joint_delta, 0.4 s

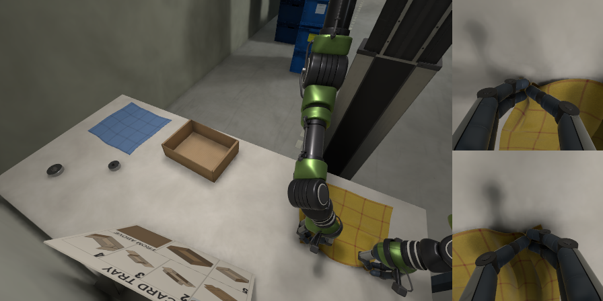R joints -19 18 52 43 -66 87, 516 0 16, 0 0 -100, 9 -100 0, 0, tips 0 -6 142, 12 7 145, -12 7 145. L joints 3 8 67 42 -76 83, 498 173 16, 0 0 -100, 12 -99 0, 0, tips 0 6 142, 12 -7 144, -12 -7 145. Torso joints 792. Base. Camera 837 -91 693, -54 -37 -76, -55 83 -2

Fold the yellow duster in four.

R501435623485496500500t500506498i500495499m500495498 L485446603466520519500t500494498i500506498m500506498 B500500500
